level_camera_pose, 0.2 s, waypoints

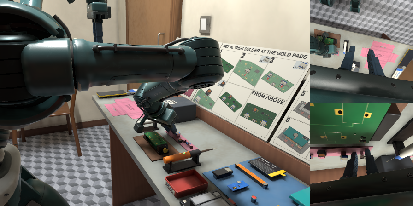R 68 368 798, 44 76 48, -74 0 67, 18. L -194 60 844, 0 100 0, -42 0 91, 29. Base. Camera 388, 1 32 95, 100 -2 0
R517592450544576548426500567018 L451515461500600500458500591029 B500500500

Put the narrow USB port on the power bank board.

R517592450543577548426500567015
